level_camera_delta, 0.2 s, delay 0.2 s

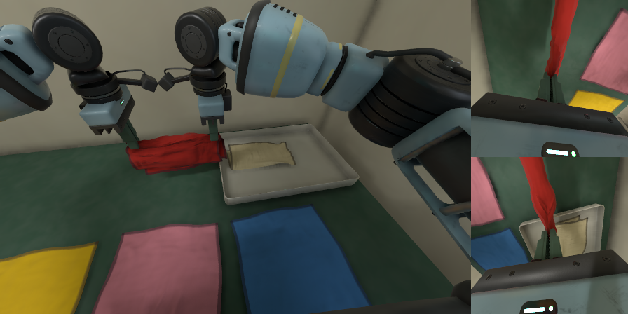R -57 254 337, -2 100 7, -17 -7 98, 3. L -250 253 303, -1 100 6, 17 6 -98, 3. Base. Head -5 45. Camera 439, 0 71 71, 100 0 0

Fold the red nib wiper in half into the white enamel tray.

R508500499500500500497 L508500499500500500497
